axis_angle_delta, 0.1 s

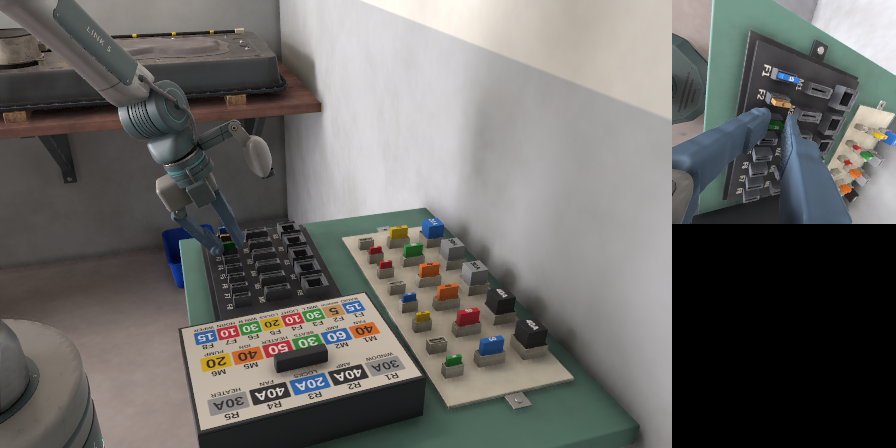R 374 237 856, 38 8 -92, 91 16 39, 18. Base. Camera 450 -643 1336, 10 88 -46, 99 -11 0

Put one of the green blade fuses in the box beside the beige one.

position: 0.0 -0.1 -0.5; rotation: -0.24 0.95 -0.20 0.5; gripper: 0.0
base: 0.0 0.0 0.0
